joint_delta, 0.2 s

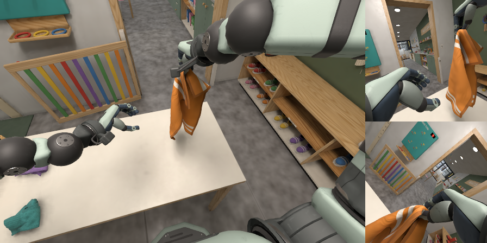R joints 159 29 47 117 47 2 -11, 520 -129 412, 28 4 -96, 95 10 28, 0, tips 15 34 105, 19 44 106, 2 40 104, -11 38 102. L joints 130 49 43 134 4 29 -20, 469 41 297, 15 -71 -69, -96 7 -28, 40, tips 13 -13 105, 18 -65 105, 3 -66 105, -11 -66 102. Torso joints 747. Base. Head -15 52. Camera 127 -19 693, 59 -16 -79, -26 -97 0

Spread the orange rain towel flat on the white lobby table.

R493446504480564500590500t502532483i497479490m502493496r500500500 L510454521508535557614499t500500500i500500500m500499500r500500500 B500500500
